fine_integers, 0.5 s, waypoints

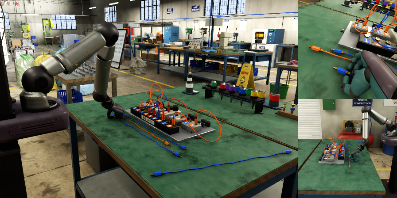R 498 259 -4, 4 40 -92, 100 -8 1, 9, tips 18 30 106, 18 64 108, 7 43 74, -10 40 66, -21 39 60. Base. Camera -91 -1014 510, 53 80 -27, 84 -55 0
49827,25933,-401,-20758,-19254,-4413,893,1769,3003,10591,1758,6442,10753,666,4348,7396,-981,4004,6592,-2098,3934,5974,0,0,0

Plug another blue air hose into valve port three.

49937,26101,-401,-20752,-19288,-4354,87,1768,3403,10592,1846,5639,10843,664,4356,7414,-986,4096,6585,-2073,3936,5988,-77,-40,-3
